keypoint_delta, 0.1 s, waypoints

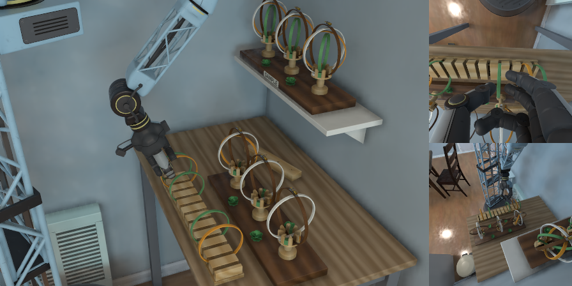R -144 791 1170, 36 92 14, -36 0 93, 16, tips 0 -21 176, 30 18 178, 0 18 178, -30 -25 119. Base. Camera 949, 0 51 86, 100 0 0

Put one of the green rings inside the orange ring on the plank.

R501509498500500496496500504t500500500i500500500m500500500r500500500
